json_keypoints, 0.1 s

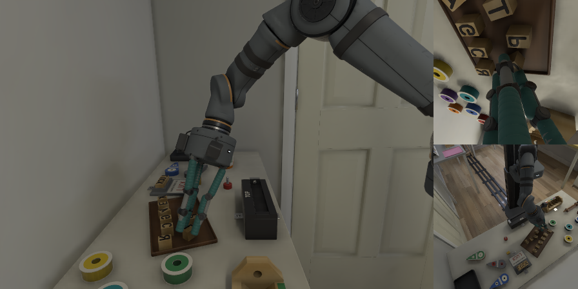R 638 -111 35, 22 41 -88, -41 -78 -47, 21. Base. Camera 459 311 320, 24 -94 -25, -97 -24 -4
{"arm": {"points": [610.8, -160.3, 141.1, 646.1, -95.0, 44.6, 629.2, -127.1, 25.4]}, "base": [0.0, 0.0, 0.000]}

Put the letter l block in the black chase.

{"arm": {"points": [605.1, -161.6, 153.7, 641.2, -99.0, 56.3, 625.8, -126.3, 39.5]}, "base": [-0.1, 0.0, 0.000]}
